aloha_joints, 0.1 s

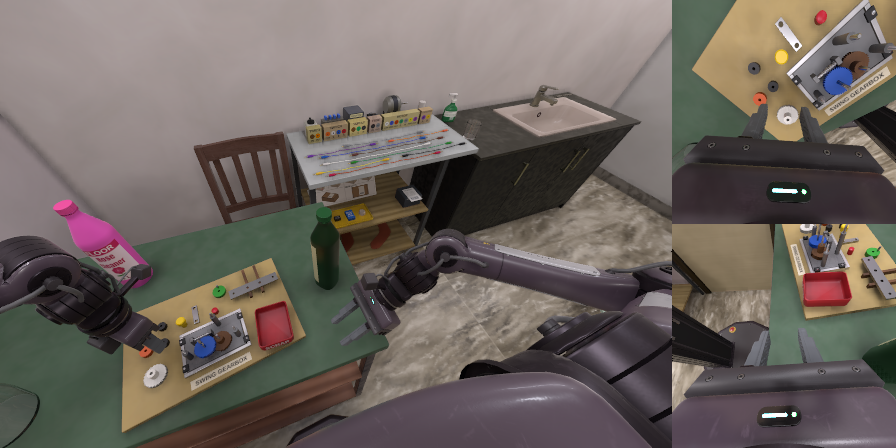R joints -3 70 -25 123 -52 11 29, 320 -131 91, 1 76 -64, 100 -1 0, 40. L joints 98 52 -116 104 -70 0 98, 457 256 96, 1 0 -100, -68 -73 0, 46. Torso joints 707. Base. Camera 127 -32 668, 62 -27 -73, -40 -92 0
[1.719, 0.911, -2.025, 1.818, -1.217, 0.001, 1.707, 0.42, -0.046, 1.213, -0.430, 2.144, -0.911, 0.198, 0.502, 0.36, 0.707, 0.000, 0.000, 0.000]

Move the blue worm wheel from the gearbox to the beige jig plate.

[1.669, 0.857, -1.956, 1.915, -1.251, -0.046, 2.190, 0.42, -0.044, 1.208, -0.435, 2.137, -0.912, 0.196, 0.495, 0.36, 0.710, 0.000, 0.000, 0.000]
